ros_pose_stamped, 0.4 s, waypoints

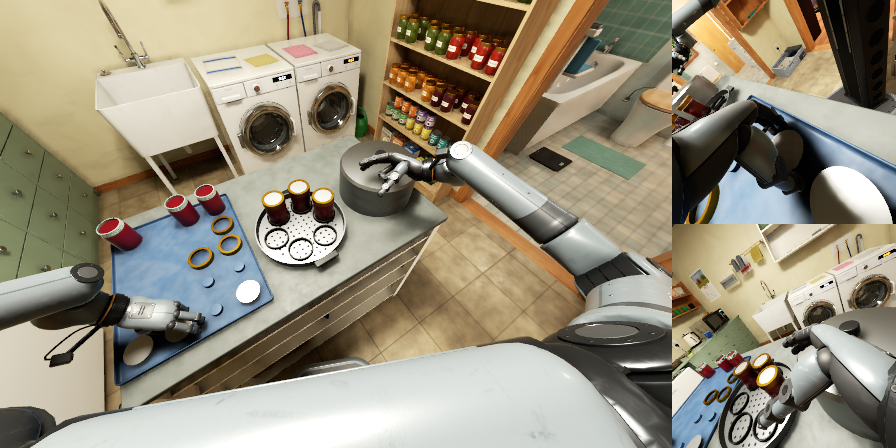R 585 -187 202, -16 89 -42, 98 18 0, 96, tips 17 -13 122, 29 106 123, 6 107 125, -13 40 67. L 304 370 19, -1 -1 -100, 3 100 -1, 80, tips 17 1 124, 28 -95 125, 6 -95 124, -13 -40 67. Camera 122 -12 642, 58 -9 -81, -15 -99 0
right_pose: {position: {x: 0.5850, y: -0.1867, z: 0.2025}, orientation: {x: -0.539, y: -0.648, z: -0.346, w: 0.412}}
right_gripper: {position: 0.0960}
right_thumb: {thumb_x: 0.0174, thumb_y: -0.0132, thumb_z: 0.1218}
right_index: {index_x: 0.0291, index_y: 0.1062, index_z: 0.1232}
right_middle: {middle_x: 0.0056, middle_y: 0.1073, middle_z: 0.1245}
right_ring: {ring_x: -0.0131, ring_y: 0.0404, ring_z: 0.0666}
left_pose: {position: {x: 0.3043, y: 0.3702, z: 0.0193}, orientation: {x: -0.013, y: -1.000, z: 0.005, w: 0.002}}
left_gripper: {position: 0.0796}
left_thumb: {thumb_x: 0.0171, thumb_y: 0.0013, thumb_z: 0.1237}
left_index: {index_x: 0.0279, index_y: -0.0945, index_z: 0.1248}
left_middle: {middle_x: 0.0056, middle_y: -0.0950, middle_z: 0.1242}
left_ring: {ring_x: -0.0131, ring_y: -0.0401, ring_z: 0.0666}

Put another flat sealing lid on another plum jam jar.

right_pose: {position: {x: 0.5851, y: -0.1866, z: 0.2023}, orientation: {x: -0.539, y: -0.648, z: -0.346, w: 0.412}}
right_thumb: {thumb_x: 0.0175, thumb_y: -0.0134, thumb_z: 0.1221}
right_index: {index_x: 0.0295, index_y: 0.1057, index_z: 0.1240}
right_middle: {middle_x: 0.0056, middle_y: 0.1075, middle_z: 0.1243}
right_ring: {ring_x: -0.0133, ring_y: 0.0402, ring_z: 0.0657}
left_pose: {position: {x: 0.3046, y: 0.3705, z: 0.0241}, orientation: {x: -0.014, y: -1.000, z: 0.002, w: -0.001}}
left_gripper: {position: 0.0801}
left_thumb: {thumb_x: 0.0172, thumb_y: 0.0014, thumb_z: 0.1236}
left_index: {index_x: 0.0284, index_y: -0.0947, index_z: 0.1248}
left_middle: {middle_x: 0.0056, middle_y: -0.0958, middle_z: 0.1245}
left_ring: {ring_x: -0.0132, ring_y: -0.0401, ring_z: 0.0667}
